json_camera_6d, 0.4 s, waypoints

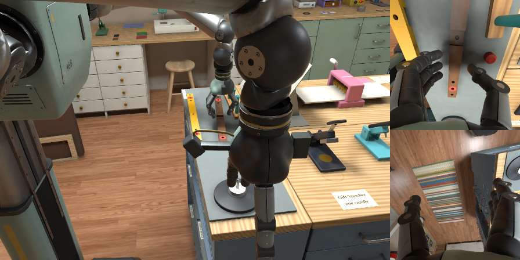R 84 118 441, 2 85 53, -2 -53 85, 126, tips 0 -75 145, 23 74 147, 0 74 147, -23 74 147. L 105 -74 1234, 1 84 54, 100 0 -1, 45, tips 0 32 145, 23 -31 147, 0 -31 147, -23 -31 147. Base. Camera 1544, -2 -84 -54
{"right": {"position": [0.084, 0.118, 0.441], "rotation": [-1.000, 0.028, -0.002, -0.016, -0.532, 0.847], "gripper": 0.126, "thumb": [0.000, -0.075, 0.145], "index": [0.023, 0.074, 0.147], "middle": [0.000, 0.074, 0.147], "ring": [-0.023, 0.074, 0.147]}, "left": {"position": [0.105, -0.074, 1.234], "rotation": [0.007, -0.539, 0.842, 1.000, -0.002, -0.009], "gripper": 0.045, "thumb": [0.000, 0.032, 0.145], "index": [0.023, -0.031, 0.147], "middle": [0.000, -0.031, 0.147], "ring": [-0.023, -0.031, 0.147]}, "base": [0.000, 0.000, 0.000]}

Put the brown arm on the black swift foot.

{"right": {"position": [0.084, 0.118, 0.441], "rotation": [-1.000, 0.028, -0.002, -0.016, -0.533, 0.846], "gripper": 0.126, "thumb": [0.000, -0.075, 0.145], "index": [0.023, 0.074, 0.147], "middle": [0.000, 0.074, 0.147], "ring": [-0.023, 0.074, 0.147]}, "left": {"position": [0.106, -0.029, 1.254], "rotation": [-0.003, -0.551, 0.835, 1.000, -0.014, -0.006], "gripper": 0.046, "thumb": [0.000, 0.032, 0.145], "index": [0.023, -0.031, 0.147], "middle": [0.000, -0.031, 0.147], "ring": [-0.023, -0.031, 0.147]}, "base": [0.000, 0.000, 0.000]}
